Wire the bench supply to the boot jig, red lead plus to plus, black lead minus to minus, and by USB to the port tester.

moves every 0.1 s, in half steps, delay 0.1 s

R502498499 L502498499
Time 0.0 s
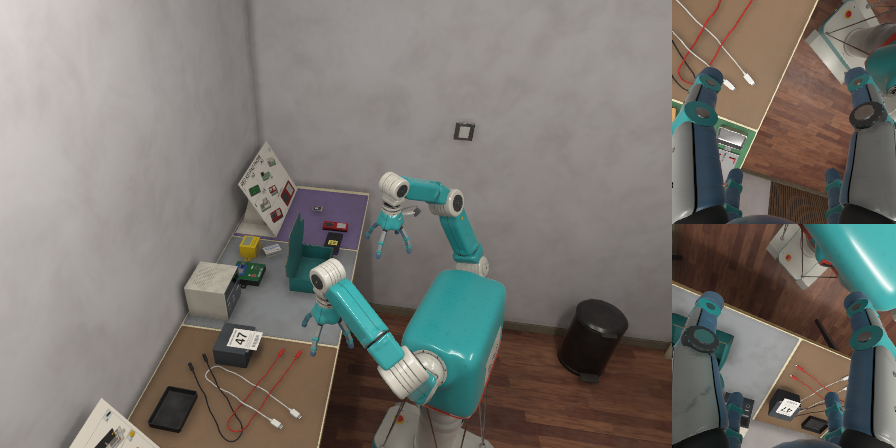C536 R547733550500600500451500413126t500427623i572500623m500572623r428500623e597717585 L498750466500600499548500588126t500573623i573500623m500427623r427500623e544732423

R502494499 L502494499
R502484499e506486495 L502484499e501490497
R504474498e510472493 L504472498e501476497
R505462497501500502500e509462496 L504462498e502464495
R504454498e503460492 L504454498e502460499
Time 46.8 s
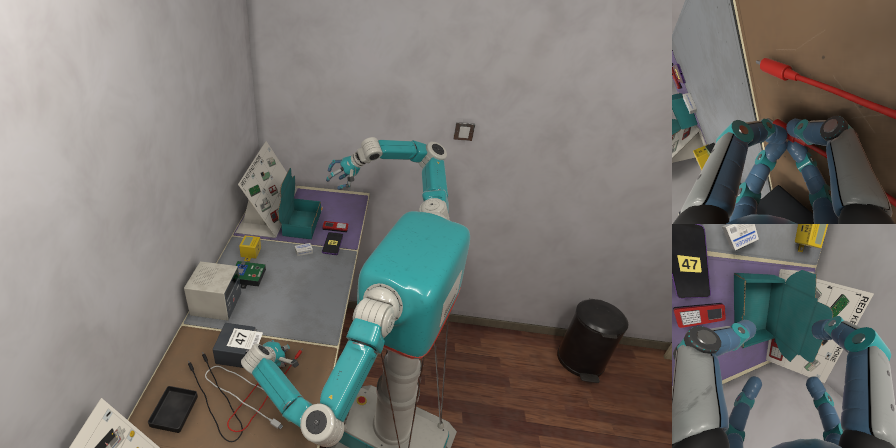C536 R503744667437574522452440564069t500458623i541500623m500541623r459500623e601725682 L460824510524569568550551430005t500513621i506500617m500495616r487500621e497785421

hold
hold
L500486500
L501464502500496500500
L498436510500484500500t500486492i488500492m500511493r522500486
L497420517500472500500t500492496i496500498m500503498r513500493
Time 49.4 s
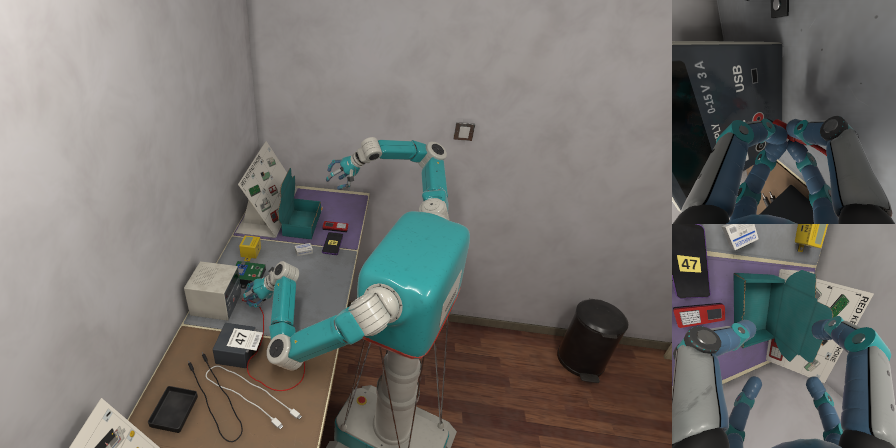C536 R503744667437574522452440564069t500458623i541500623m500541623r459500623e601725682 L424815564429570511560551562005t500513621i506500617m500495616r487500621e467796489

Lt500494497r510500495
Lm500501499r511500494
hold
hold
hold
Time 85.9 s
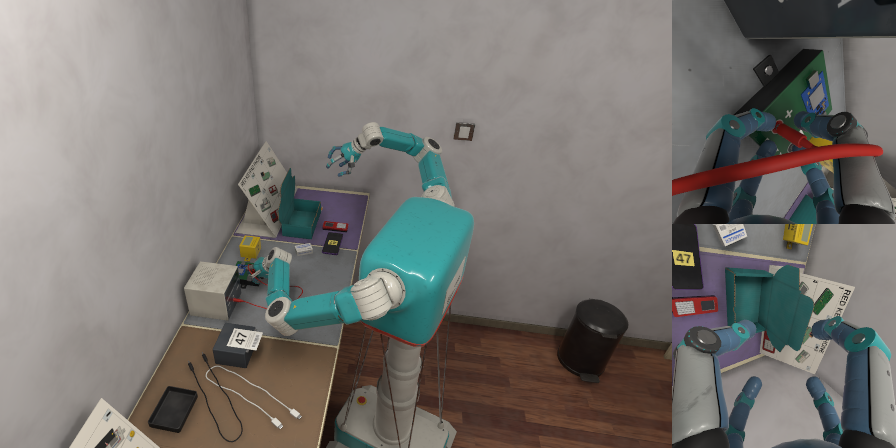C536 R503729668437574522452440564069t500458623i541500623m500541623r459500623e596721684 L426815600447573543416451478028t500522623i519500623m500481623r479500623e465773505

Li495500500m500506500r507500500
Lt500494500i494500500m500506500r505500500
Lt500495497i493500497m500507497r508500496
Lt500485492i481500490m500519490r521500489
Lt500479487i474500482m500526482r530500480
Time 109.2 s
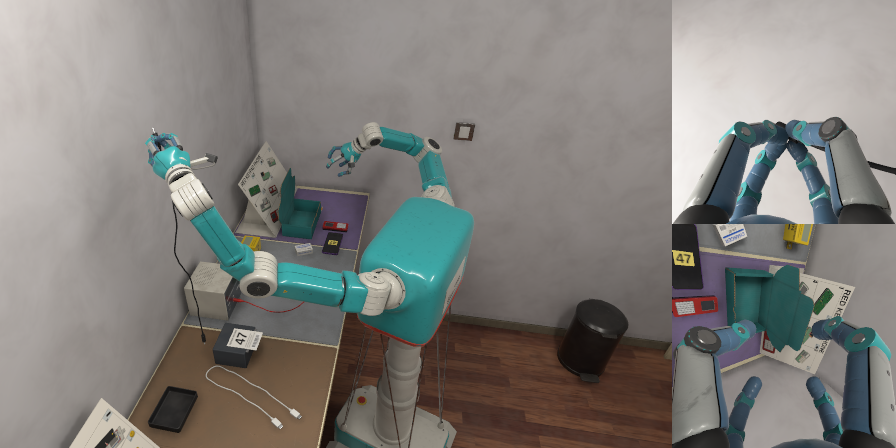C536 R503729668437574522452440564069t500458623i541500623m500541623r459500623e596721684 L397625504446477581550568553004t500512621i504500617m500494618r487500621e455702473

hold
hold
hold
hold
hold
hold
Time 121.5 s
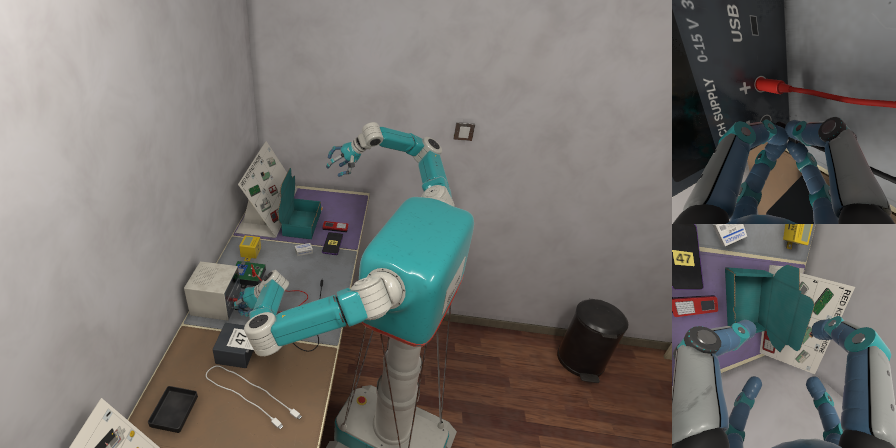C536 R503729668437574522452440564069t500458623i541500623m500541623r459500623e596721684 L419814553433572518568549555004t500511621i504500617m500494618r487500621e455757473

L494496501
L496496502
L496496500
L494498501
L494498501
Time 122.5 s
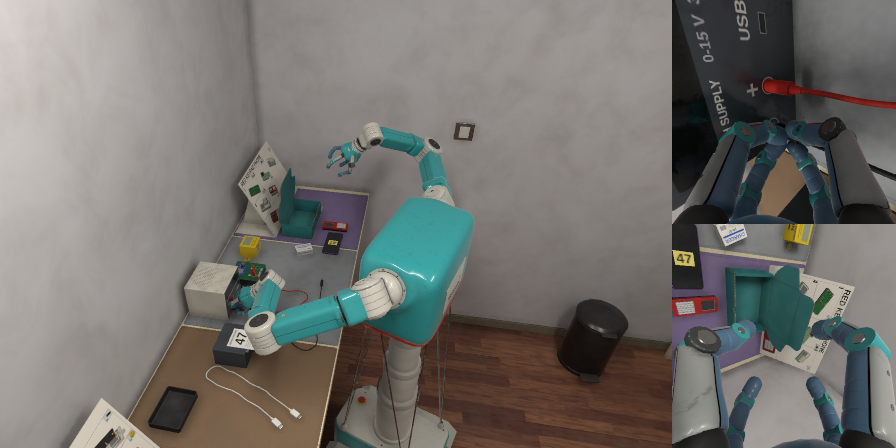C536 R504729667437574522452440564069t500458623i541500623m500541623r459500623e596721684 L416814553434573518568549554004t500511621i504500617m500494618r486500622e455757473

hold
hold
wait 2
Lt500482488i481500486m500520485r529500479
L496496502i481500485m500520484
L494496501r529500478
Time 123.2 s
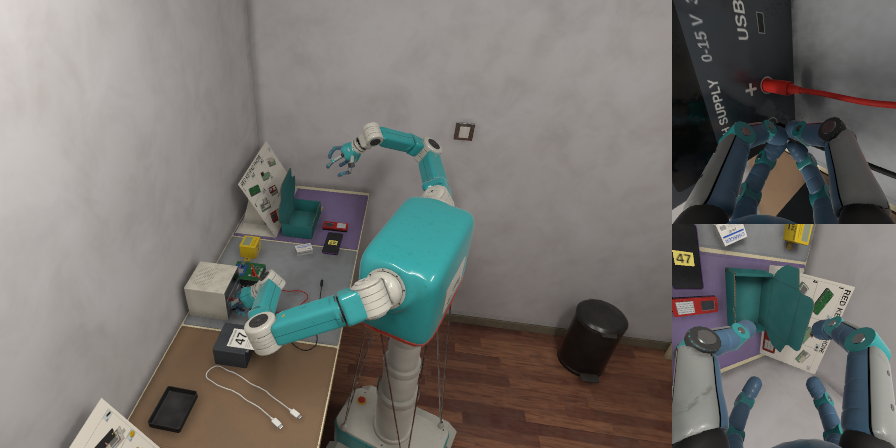C536 R503729668437574522452440564069t500458623i541500623m500541623r459500623e596721684 L416814553434573518568549554004t500511621i504500617m500494618r487500622e455757473

L492496502
L489498501
L487496502
L490496503
L488496503
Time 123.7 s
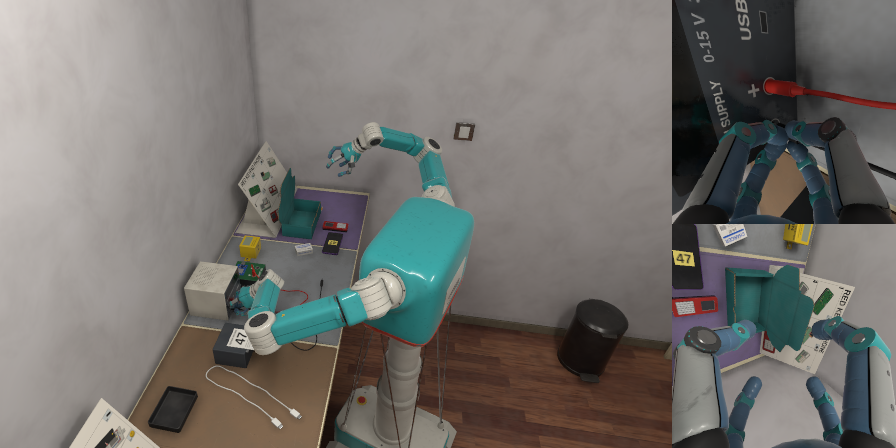C536 R503729668437574522452440564069t500458623i541500623m500541623r459500623e596721684 L415814554434573518569548554003t500511621i504500617m500494618r486500622e455757474

L486498502
L485496501
L483496501
L481496502
L479496501
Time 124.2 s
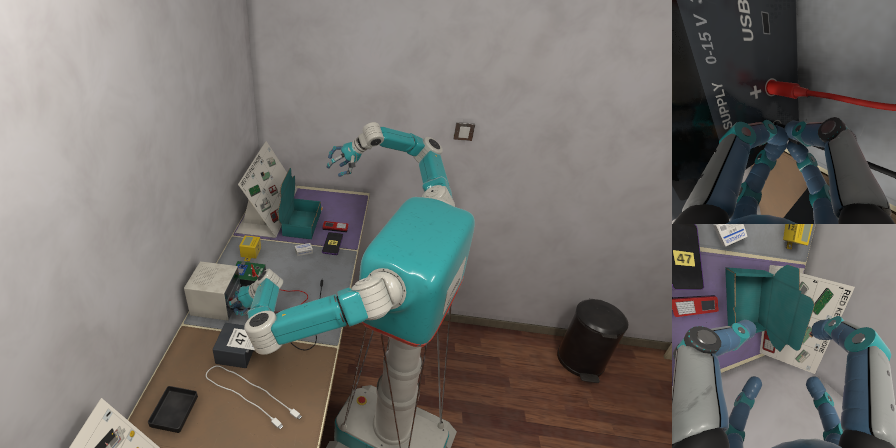C536 R504729667436574522452440564069t500458623i541500623m500541623r459500623e596721684 L414814554435574518569548554003t500511621i504500617m500494618r486500621e454757474

L477496502
L481496502
L479494501
L477494502
L473494504
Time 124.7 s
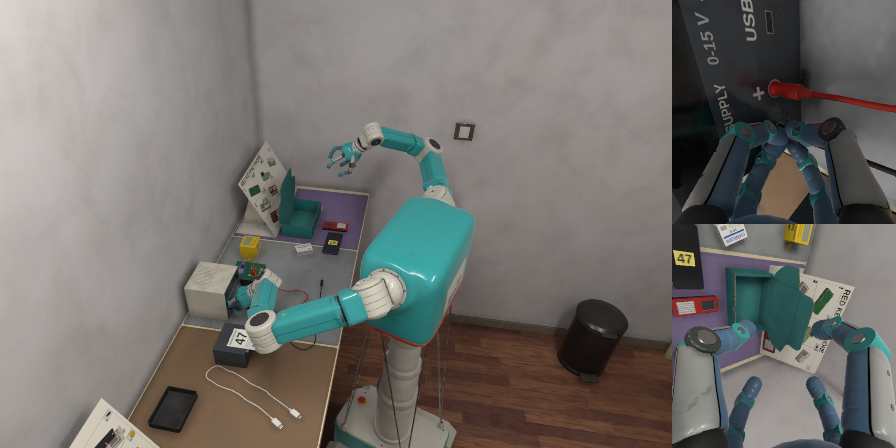C536 R504729667436574522452440564069t500458623i541500623m500541623r459500623e596721684 L413814554435574518569548554003t500510620i504500617m500494618r486500621e454757475

L498500501500500500500
hold
hold
hold
hold
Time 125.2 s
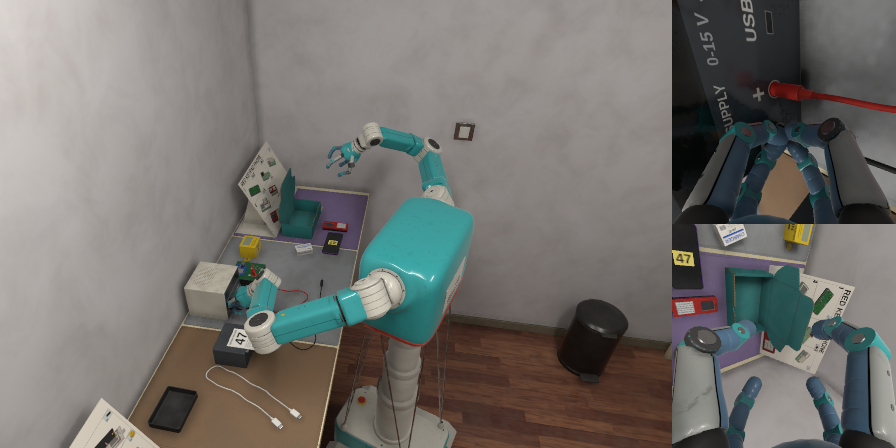C536 R503729668437574522452440564069t500458623i541500623m500541623r459500623e596721684 L413814554435574518569548554002t500510620i504500617m500494618r486500621e454757475

hold
L500500500
L504500498t500487492i486500490m500516489r525500484
L505500497t500490494i489500493m500512492r521500487
L506500499t500492495i492500495m500510494r519500490
Lt500493496i494500496m500508495r517500491
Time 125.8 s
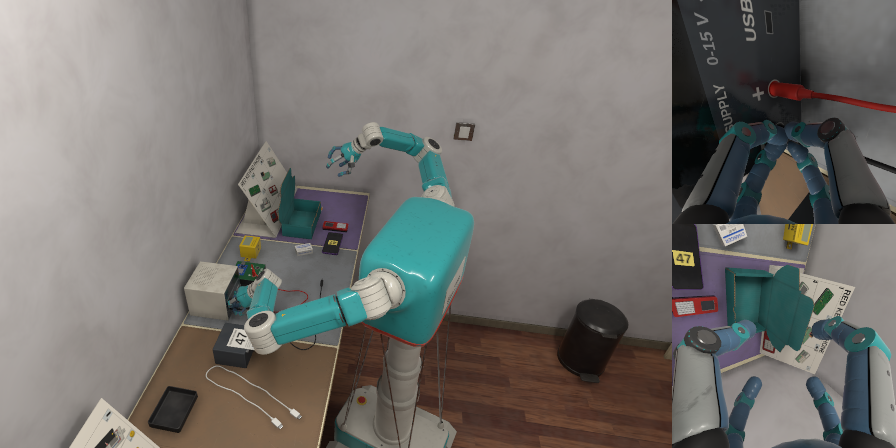C536 R503729668437574522452440564069t500458623i541500623m500541623r459500623e596721684 L413814554435574518569548554003t500510620i504500617m500494618r486500621e455757474

Lt500494497i495500497m500507496r515500492
Lt500495497i495500497m500506497r514500493
Li496500497m500505497r513500493
Lt500496497i496500498m500505497r513500494
L506500499t500501499i502500500m500499499r507500496
Lt500510502i514500504m500487503r495500500
L508500498t500516502i521500504m500480504r487500501
L510500497t500517503i520500504m500481504r486500501
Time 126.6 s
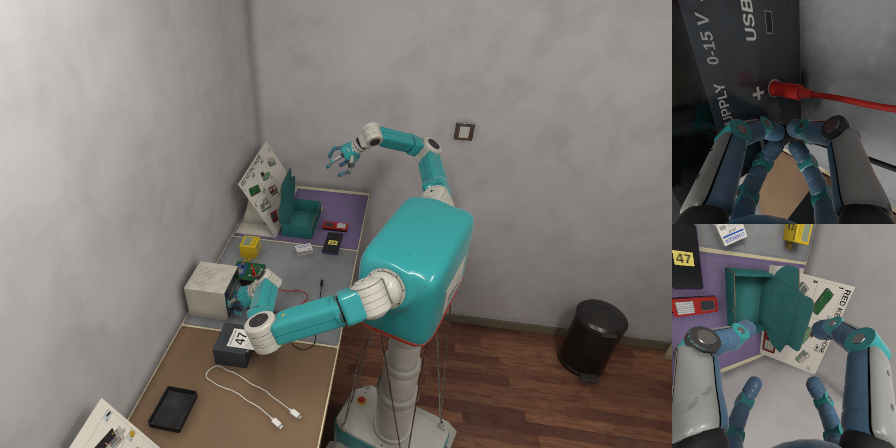C536 R503729668437574522452440564069t500458623i541500623m500541623r459500623e596721684 L414814554435574518569548554015t500515621i512500620m500487620r483500622e455757474

L508496498r488500501
L507494497t500504501m500490502r494500501
L509490496m500492501r498500500
L513486496t500499500m500493501
L520478495m500496500r501500500
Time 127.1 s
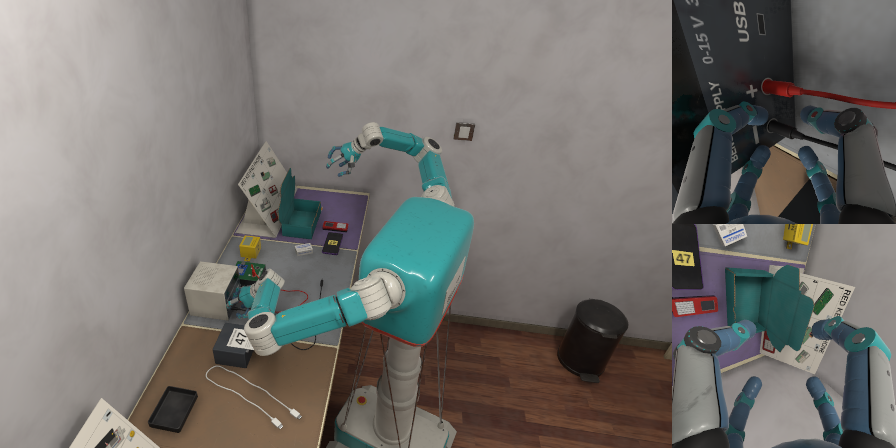C536 R503729668437574522452440564069t500458623i541500623m500541623r459500623e596721684 L416814553435574518569548554045t500529624i528500623m500471623r471500623e455757473

L524470495t500504499i504500500m500497500r497500500
L523468493t500512500i513500500m500490500r488500500e496482491
L523466493t500512500
L527454492
L530440492
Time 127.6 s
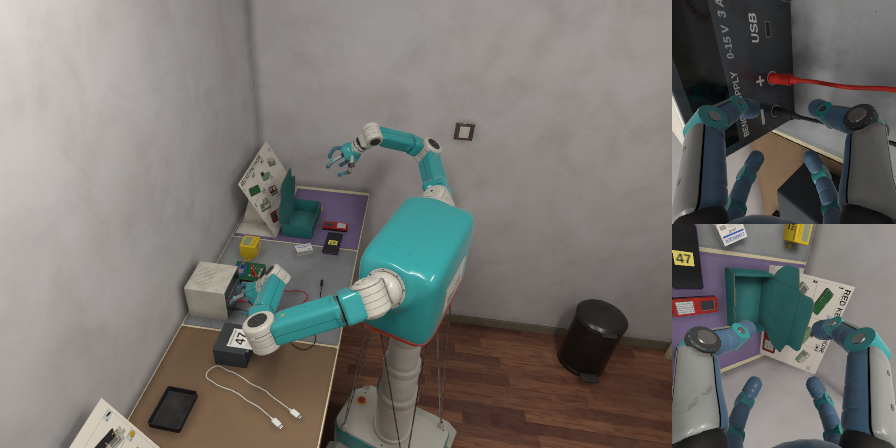C536 R503729668437574522452440564069t500458623i541500623m500541623r459500623e596721684 L422806552435574518569548554065t500539623i539500623m500461623r462500623e454754471

L530432492
L530430492e492464497
L525436492
L522446494
L515460495
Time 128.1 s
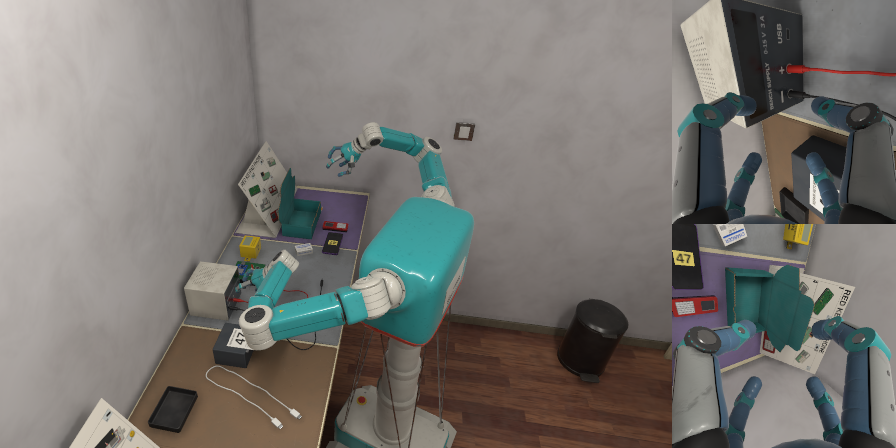C536 R503729668437574522452440564069t500458623i541500623m500541623r459500623e596721684 L429789550435574518569548554069t500541623i541500623m500459623r459500623e452746469

L510472497
L505484497
L502494499
hold
hold
hold
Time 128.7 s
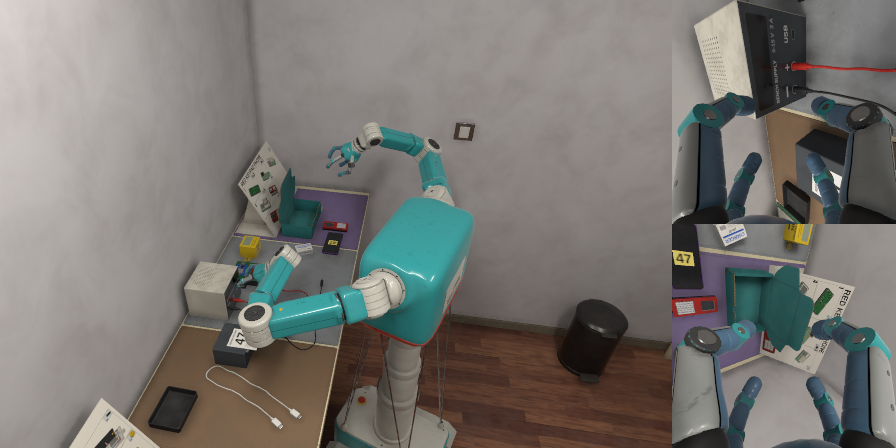C536 R503729668437574522452440564069t500458623i541500623m500541623r459500623e596721684 L431784549435574518569548554069t500541623i541500623m500459623r459500623e452743469

L506502504499504498500
L517512512496512497500
L530526526493522495500e503530512
L546540540491534491500e508552516
L562550550491544491500e513566523
L576556557491554491500e521578525
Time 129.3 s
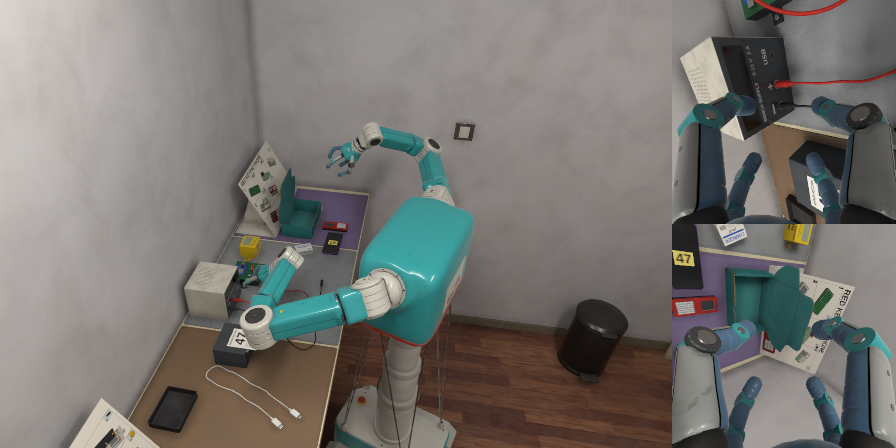C536 R503729668437574522452440564069t500458623i541500623m500541623r459500623e596721684 L437790555442578524579547540069t500541623i541500623m500459623r459500623e453749471

L590556563493560490500e528586526
L598552566497564490500e540592528
L604546565504564494500e550598527
L604536564509562496500e558596523
L601524558513558498500e564590523
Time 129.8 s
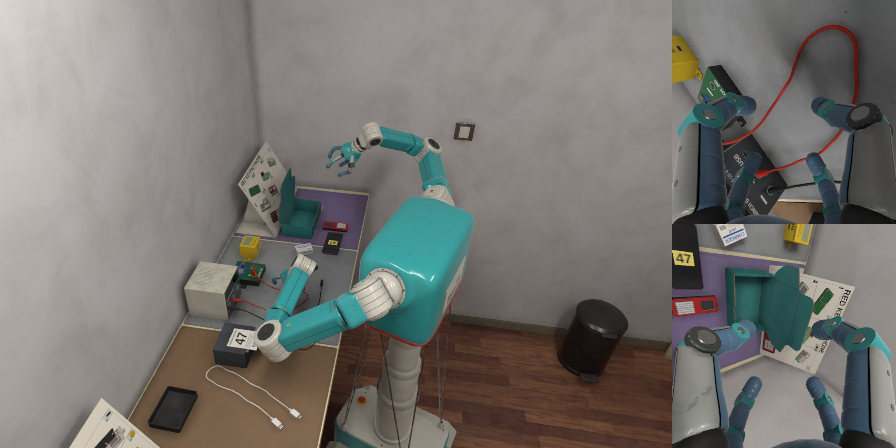C536 R503729668437574522452440564069t500458623i541500623m500541623r459500623e596721684 L462805573469583546591540490069t500541623i541500623m500459623r459500623e462773479

L592514554516552501500e569580520
L580506546518544505500e570570517
L565500538518536505500e565558516
L550496531516528506500e556546511
L537494522513520505500e545534510
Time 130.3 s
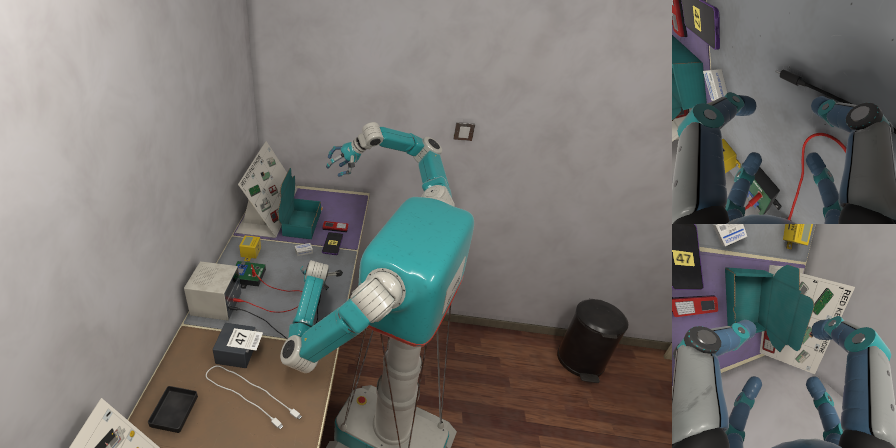C536 R503729668437574522452440564069t500458623i541500623m500541623r459500623e596721684 L486809587493575566578545456069t500541623i541500623m500459623r459500623e479793484

L524494513511512504500e531522505
L512494506505506502500e516510501
hold
hold
hold
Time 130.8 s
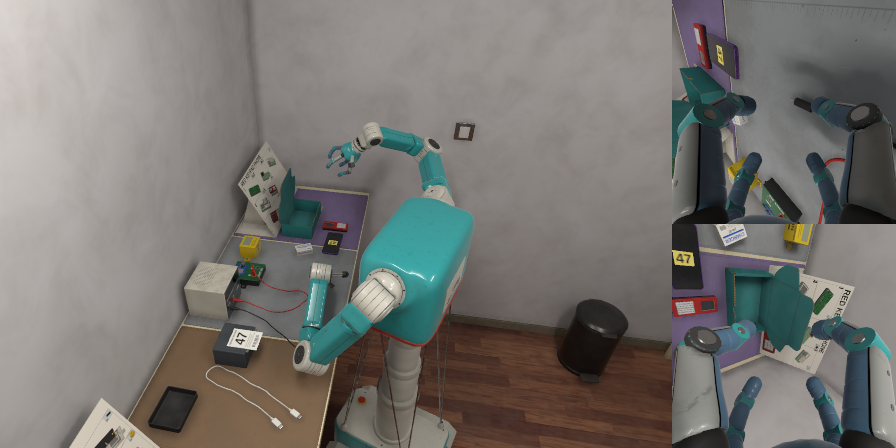C536 R503729668437574522452440564069t500458623i541500623m500541623r459500623e596721684 L492808591499569572571551452069t500541623i541500623m500459623r459500623e487798486

hold
L501500502t500492500i492500500m500508500r507500500
L501502506t500488500i488500500m500512500r512500500
L502504508t500488500i488500500m500512500r512500500
L502504508t500496499i495500499m500506499r505500499
L499504507t500498500i499500500m500502500r501500500
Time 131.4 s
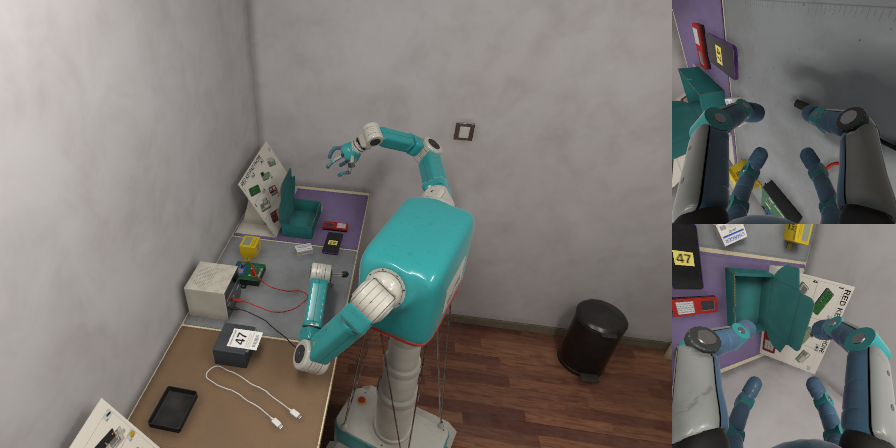C536 R503729668437574522452440564069t500458623i541500623m500541623r459500623e596721684 L492809592499570572572551452046t500529623i530500623m500470623r470500623e487798487

L499504507t500496499i495500499m500505499r505500499
L502504508500502500500t500487496i484500495m500517494r516500495
L502504508t500499500i497500500m500502500r503500500
L500506509
L500506509r494500503
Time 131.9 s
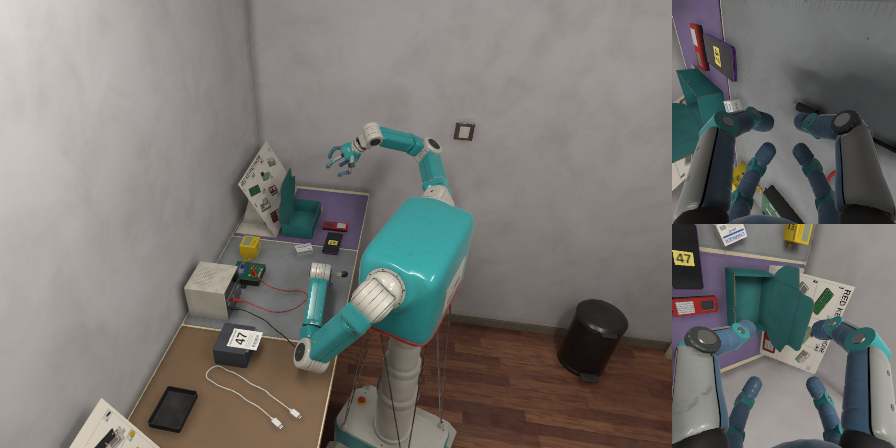C536 R503729668437574522452440564069t500458623i541500623m500541623r459500623e596721684 L492811594500570572571551451032t500523622i522500621m500478621r478500621e487798488

L502506508
L501506506
L501506506
L501506506
L501506506
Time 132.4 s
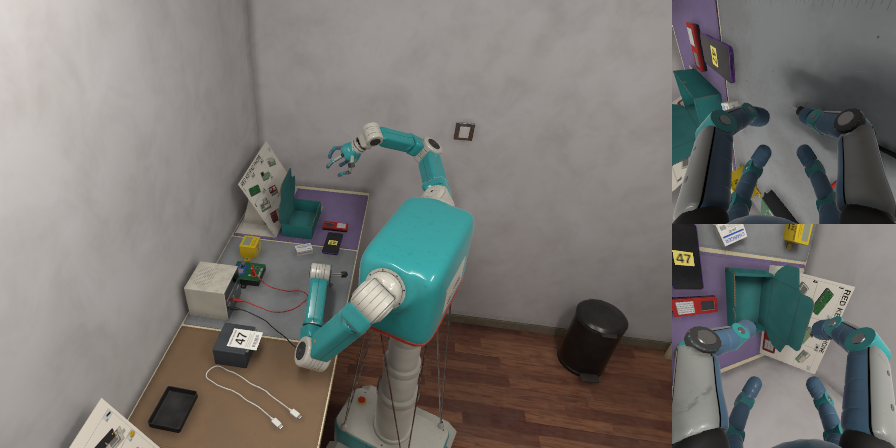C536 R503729668437574522452440564069t500458623i541500623m500541623r459500623e596721684 L492813597500570572571551451041t500527623i527500623m500473623r473500623e488799489

L500506504
L500506504
L502506504
L502506504
L500508504500502500500
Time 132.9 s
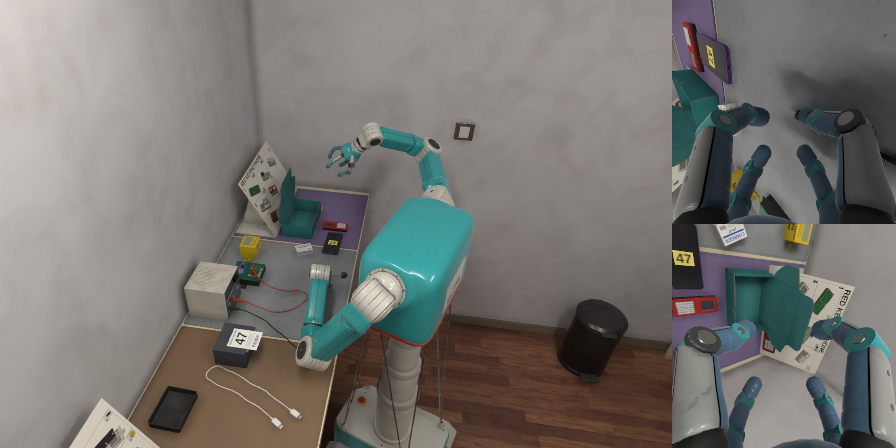C536 R503729668437574522452440564069t500458623i541500623m500541623r459500623e596721684 L491816598500570572571551451041t500527623i527500623m500473623r473500623e488799490

L500508504
L501506502
L501506502
L501506502
L502506499
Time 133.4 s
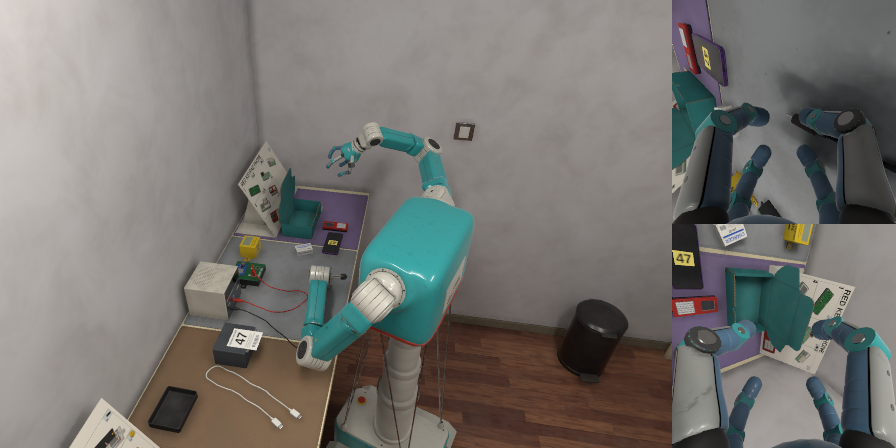C536 R503729668437574522452440564069t500458623i541500623m500541623r459500623e596721684 L491818599500570572571551451041t500527623i527500623m500473623r473500623e489799491

L502506499
L500508500
L500506500
L502506499
L502506499
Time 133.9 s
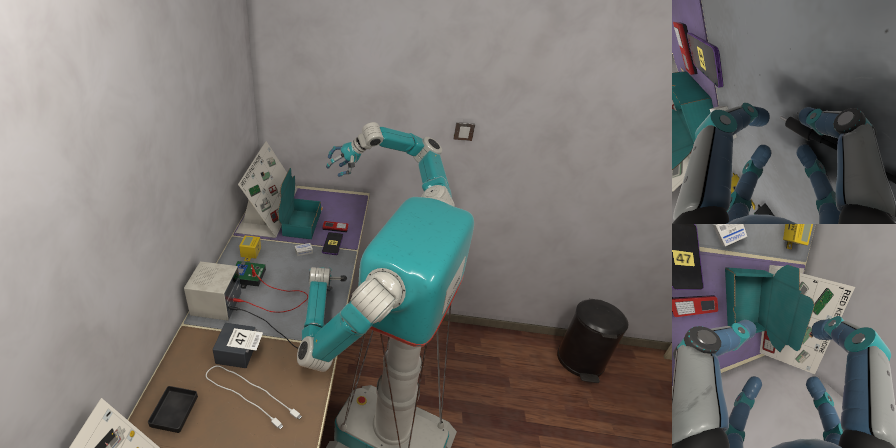C536 R503729668437574522452440564069t500458623i541500623m500541623r459500623e596721684 L491821599500570572571551451041t500527623i527500623m500473623r473500623e489800490

L502498499
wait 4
Lt500501501
hold
L500496500
hold
L500496500
L502496499
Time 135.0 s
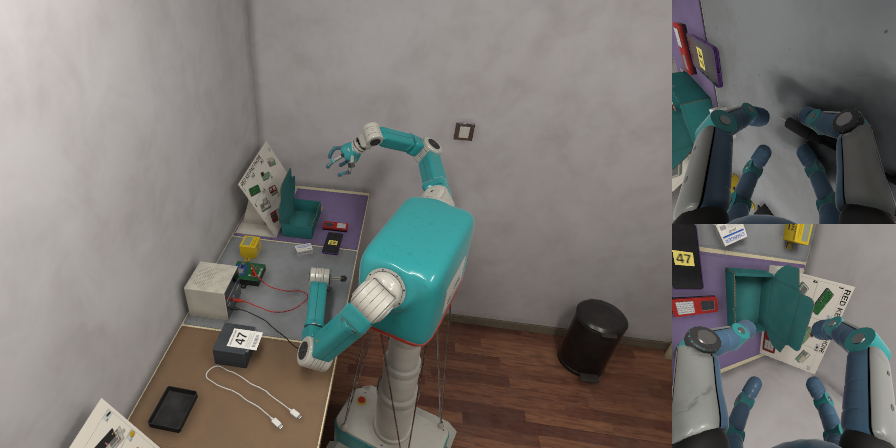C536 R503729668437574522452440564069t500458623i541500623m500541623r459500623e596721684 L491821599500570572571551450041t500527624i527500623m500473623r473500623e489800490

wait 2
Lt500500499
L505498496
L505498493500502500500
L505498493
L503500496t500496500i497500500m500504500r505500500
L502502499t500489500i489500500m500512500r512500500
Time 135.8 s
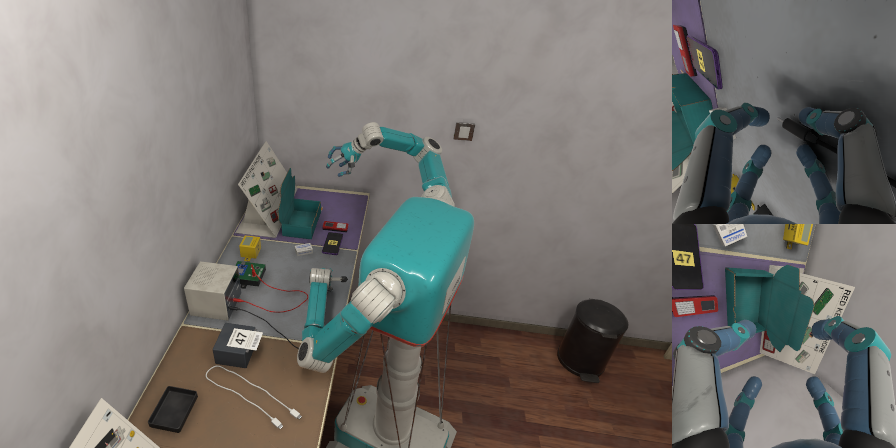C536 R503729668437574522452440564069t500458623i541500623m500541623r459500623e596721684 L492821598501570572570551450041t500527623i527500623m500473623r473500623e489800489

L502504499t500489500r513500500
L502506499t500489500i489500500m500512500r512500499
L502506499t500496500i495500500m500506500r507500499
L500504500t500499500i495500500m500506500r505500500
L500506500t500499499i499500499m500502499r503500499
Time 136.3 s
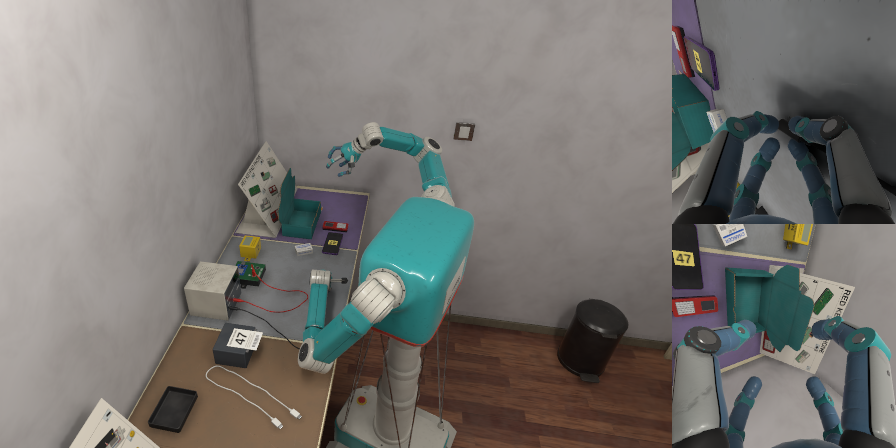C536 R503729668437574522452440564069t500458623i541500623m500541623r459500623e596721684 L492822598501570572570551450016t500515623i515500623m500486623r486500624e490800489

L500508500t500491496i488500494m500513493r514500493
L502510499t500483490i478500485m500522484r524500483
Lt500479486i473500480m500526479r530500477
Lt500479487i479500484m500520484r529500478
Lt500480488i480500485m500518486
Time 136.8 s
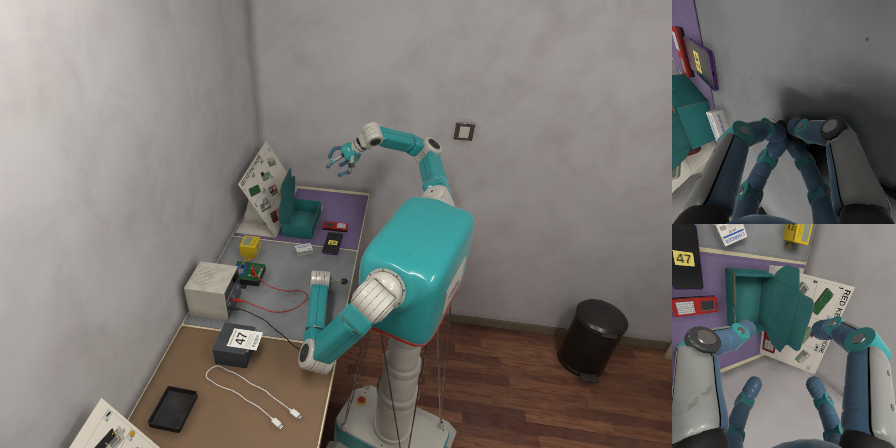C536 R503729667437574522452440564069t500458623i541500623m500541623r459500623e596721684 L492823598501569572570551450003t500513622i507500619m500497618r488500622e490800489

Lr528500479
L500504500
L494488501499502503500
L486468502500504509500
L470450508500512524500
L458446509497522539500
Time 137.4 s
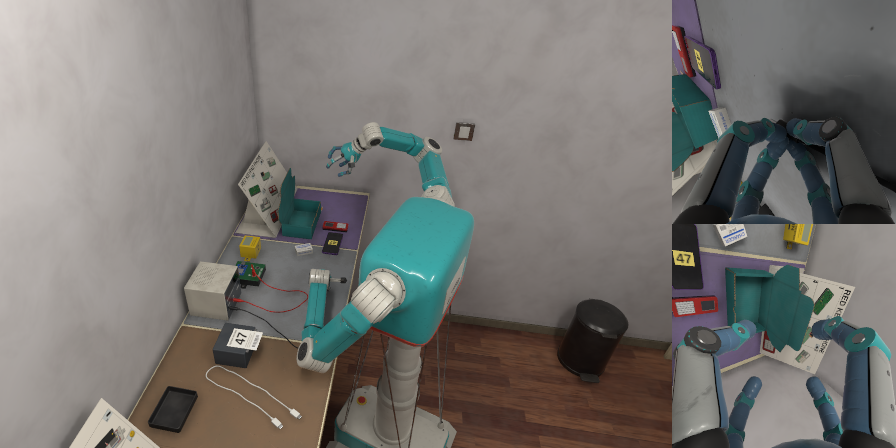C536 R503729668437574522452440564069t500458623i541500623m500541623r459500623e596721684 L491820599500569572568553449003t500513622i507500619m500497618r488500622e488799489

L452450510495528549500
L450460511493528554500
L450466511489530556500
L452470512486530555500
L454474511486530553500
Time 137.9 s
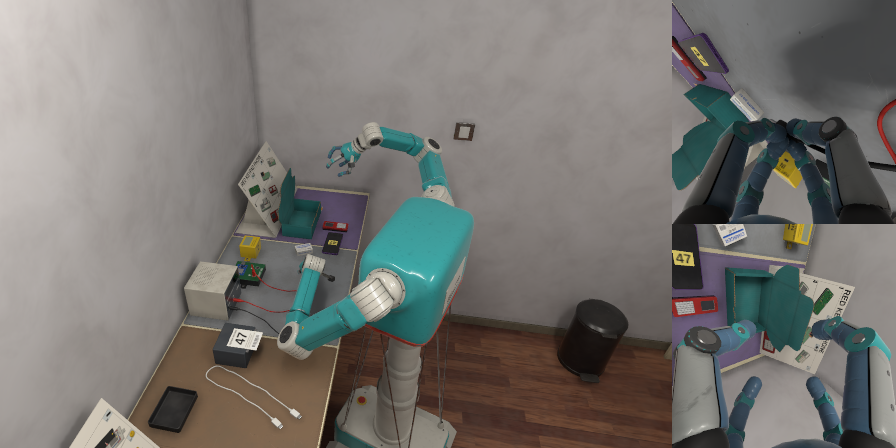C536 R503729668437574522452440564069t500458623i541500623m500541623r459500623e596721684 L476808602484570569519571432003t500513622i507500619m500497618r488500622e471783495

L456478510483530552500
L456480510480530552500
L456482510478530551500
L458482509474532548500
L458482509471532547500
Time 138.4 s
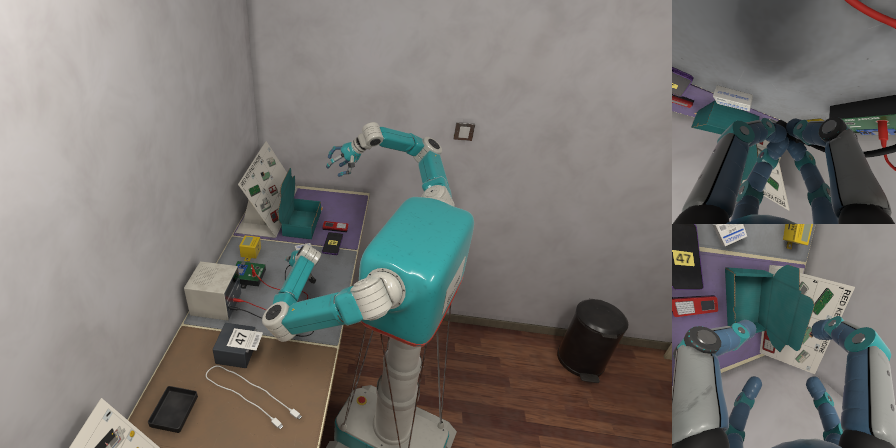C536 R503729668437574522452440564069t500458623i541500623m500541623r459500623e596721684 L464804604470570564471557423003t500513622i507500619m500497618r488500622e463771500

L456484510471530547500
L454486511471530545500
L454488511467530542500
L452490512464532541500e490438534
L451492513463532540500
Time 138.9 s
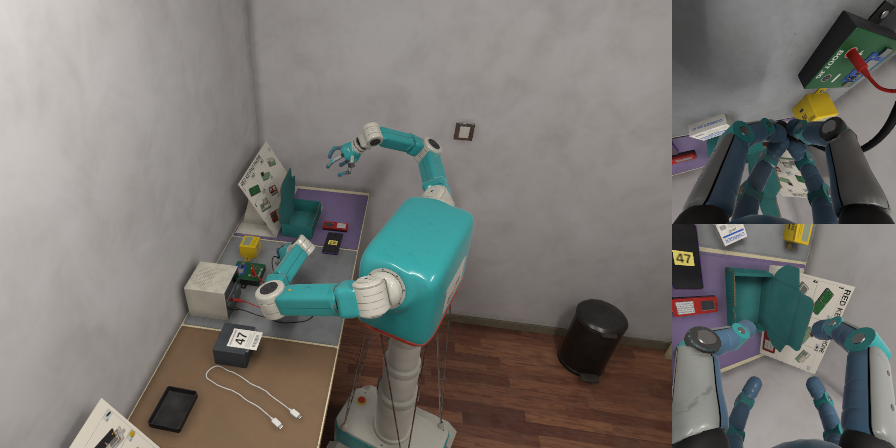C536 R503729668437574522452440564069t500458623i541500623m500541623r459500623e596721684 L451801607457571555432514428003t500513622i507500619m500497618r488500622e457756507

L448492512463532538500
L444498513460530537500
L442504514461530534500
L446514512465526528500
L456522510472522520500
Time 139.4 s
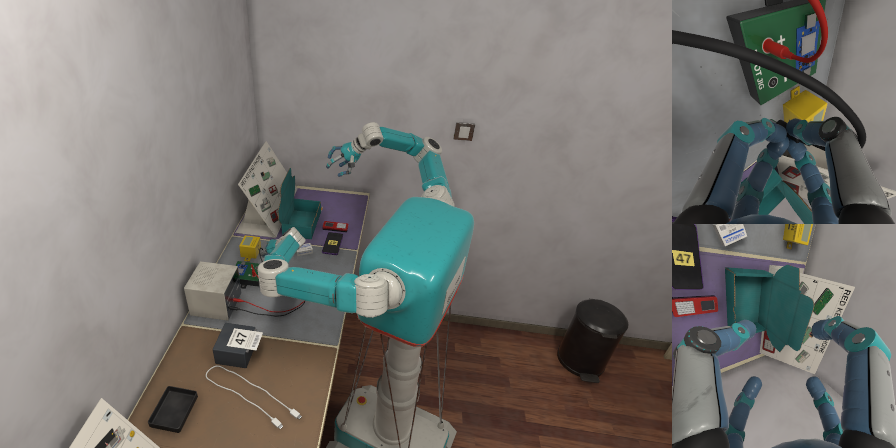C536 R503729668437574522452440564069t500458623i541500623m500541623r459500623e596721684 L436801611446572543418465455003t500513622i507500619m500497618r488500622e458743518

L471528505481514511500
L486524502492506506500
L497516499
hold
hold
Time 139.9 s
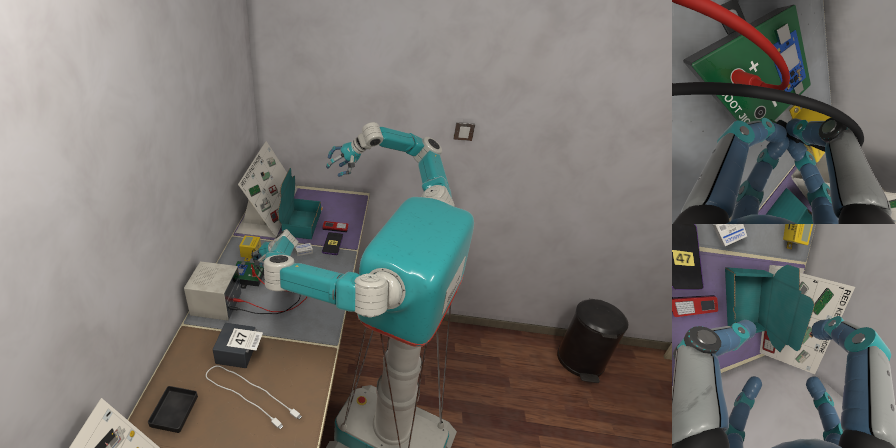C536 R503729668437574522452440564069t500458623i541500623m500541623r459500623e596721684 L428807612443572539418451470003t500513622i507500619m500497618r488500622e461744523

hold
hold
L500500500502500499500
L499504498504500498500
L499506498
L499504498502500499500
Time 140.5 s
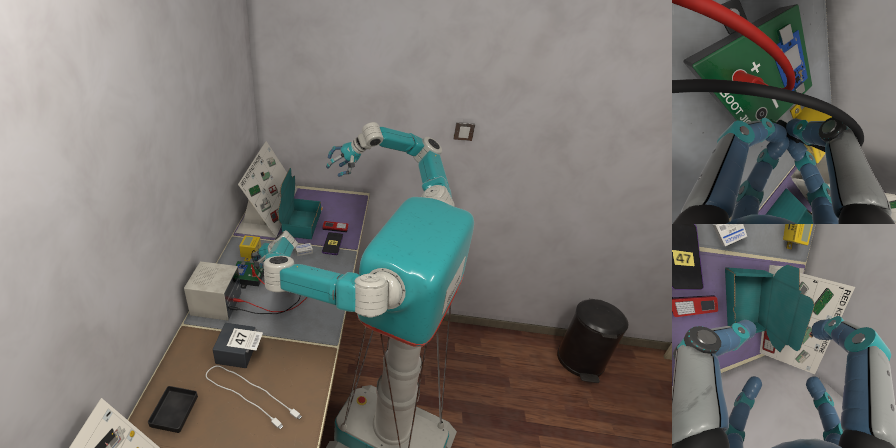C536 R503729668437574522452440564069t500458623i541500623m500541623r459500623e596721684 L428808612443572540418452470003t500513622i507500619m500497618r488500622e461745522

L500504500503500501500
L500506500
L502506499
L502504499
L502504499
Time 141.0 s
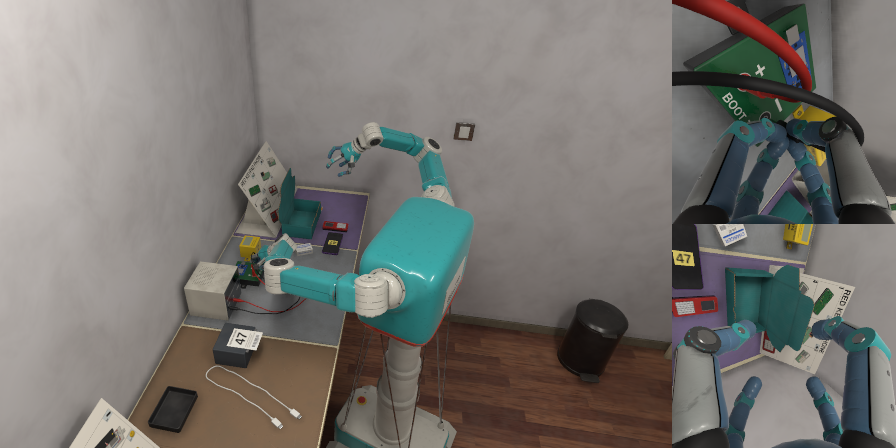C536 R503729668437574522452440564069t500458623i541500623m500541623r459500623e596721684 L428810612443571541418452469003t500513622i507500619m500497618r488500622e461747522

L502504499
L502504499
L502504499
L501504497
L501506497
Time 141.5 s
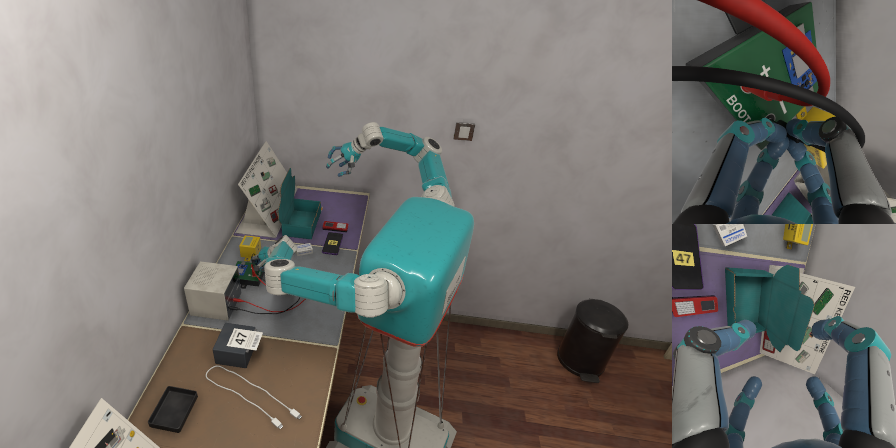C536 R503729668437574522452440564069t500458623i541500623m500541623r459500623e596721684 L428812612443571541418452469003t500513622i507500619m500497618r488500622e461748522

L501506497
L502508499
L500496500
hold
hold
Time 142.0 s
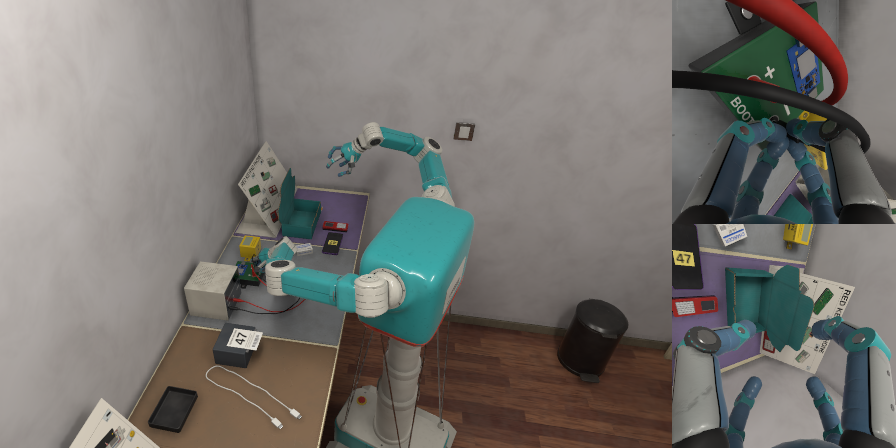C536 R503729668437574522452440564069t500458623i541500623m500541623r459500623e596721684 L428813612443571541418452469003t500513622i507500619m500497618r488500622e462749522

L502494499
hold
hold
L502496499t500479486i478500483m500520484r530500476
L502498499
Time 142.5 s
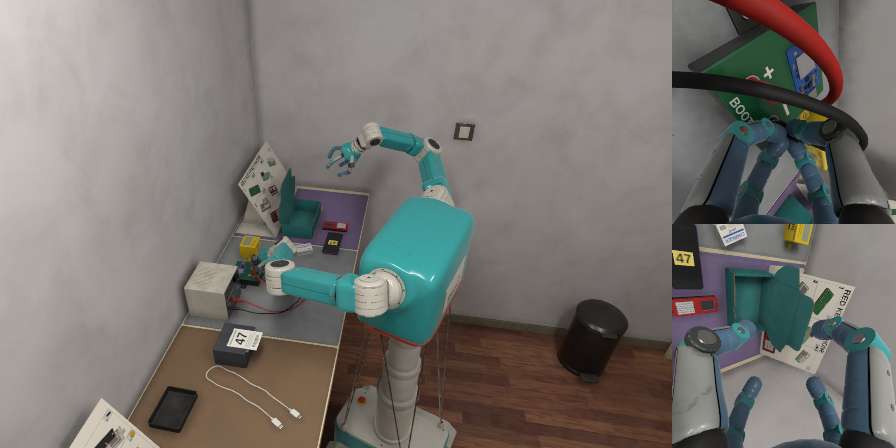C536 R503729668437574522452440564069t500458623i541500623m500541623r459500623e596721684 L428813612443571541418452469002t500513622i507500619m500497618r488500622e462748522

L502502499r531500476
L502504499
L501506497
L501508497
L501510497
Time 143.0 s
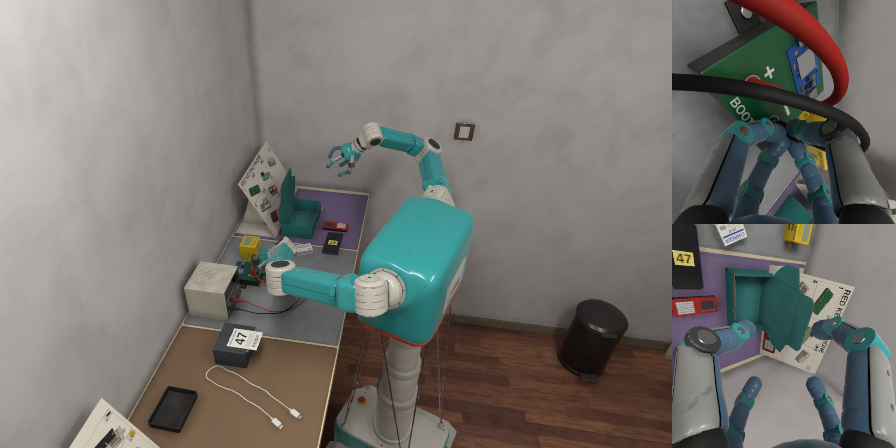C536 R503729668437574522452440564069t500458623i541500623m500541623r459500623e596721684 L428814612443571541418452469002t500513622i507500619m500497618r488500622e462749523

L501512497499500498500
L501514497
L501516497
L501518497
L501520497
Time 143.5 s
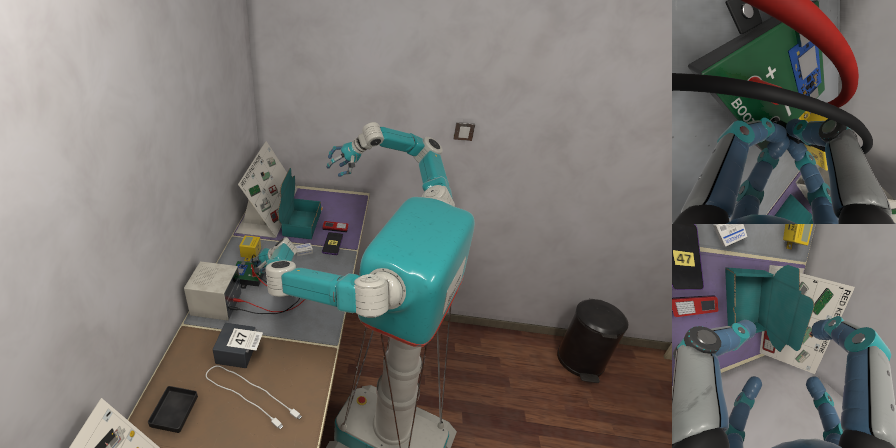C536 R504729667437574522452440564069t500458623i541500623m500541623r459500623e596721684 L428814612443571542418452469002t500513622i507500619m500497618r488500622e462749523

L501522497
L501524497
L501526497
L501528497
L498500501500500500500
